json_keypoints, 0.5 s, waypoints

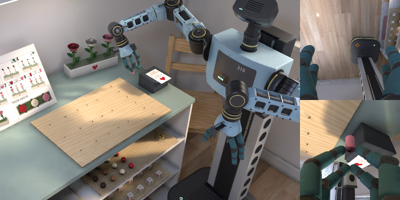R 192 -521 931, -29 41 -86, -82 -57 0, 14, tips 19 -14 131, 19 16 132, -19 7 131, -19 -7 131. L 447 233 1110, 0 0 -100, 0 -100 0, 112, tips 19 66 131, 19 -66 131, -19 -66 131, -19 66 131. Base. Camera 1309 738 2012, -56 -57 -61, -75 66 8
{"right": {"points": [226.1, -570.4, 1034.2, 205.7, -511.0, 930.5, 177.6, -530.4, 930.6], "thumb": [18.6, -14.2, 131.1], "index": [18.6, 16.1, 131.7], "middle": [-18.6, 6.8, 130.7], "ring": [-18.6, -7.1, 130.8]}, "left": {"points": [447.5, 232.9, 1230.3, 447.2, 167.1, 1110.3, 447.1, 298.8, 1110.3], "thumb": [18.6, 66.1, 131.0], "index": [18.6, -66.1, 131.0], "middle": [-18.6, -66.1, 131.0], "ring": [-18.6, 66.1, 131.0]}, "base": [0.0, 0.0, 0.000]}

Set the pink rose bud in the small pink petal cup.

{"right": {"points": [189.0, -637.9, 1080.1, 201.8, -577.7, 976.6, 181.9, -576.6, 976.7], "thumb": [18.6, -12.3, 130.6], "index": [18.6, 11.6, 130.5], "middle": [-18.6, 5.1, 129.9], "ring": [-18.6, -5.5, 130.0]}, "left": {"points": [447.6, 232.8, 1230.2, 447.2, 166.9, 1110.2, 447.2, 298.6, 1110.2]}, "base": [0.2, 0.1, 0.000]}
